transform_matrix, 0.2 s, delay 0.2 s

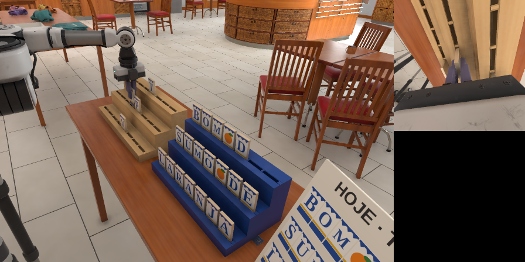R 630 254 143, 0 0 -100, 100 -1 0, 7. Base. Camera 269 -709 592, 49 69 -52, 82 -57 2
matrix: 0.006 1.000 0.000 0.630 1.000 -0.006 -0.003 0.254 -0.003 0.000 -1.000 0.143; gripper: 0.007
base: 0.000 0.000 0.000

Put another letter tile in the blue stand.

matrix: 0.006 1.000 0.001 0.630 1.000 -0.006 -0.004 0.248 -0.004 0.001 -1.000 0.239; gripper: 0.000
